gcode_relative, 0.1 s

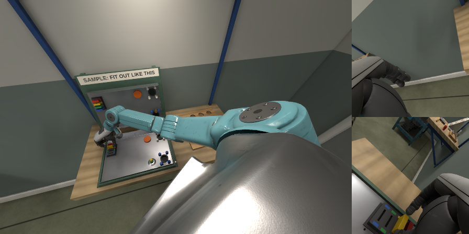R 576 -81 68, 0 0 -100, 57 82 0, 18, tips 15 24 124, 15 70 126, 6 45 63. L 362 302 255, 0 0 -100, -100 0 0, 96, tips 15 12 123, 21 -106 124, 4 -106 125. Base. Head -50 46. Camera 84 -61 634, 45 -53 -72, -76 -65 0

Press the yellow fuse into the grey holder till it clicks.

T1 G91 G1 X0.0 Y0.0 Z0.5 A0.0 B0.0 C0.0 S19.0
T1 M100 (middle) 0.0 0.0 3.0
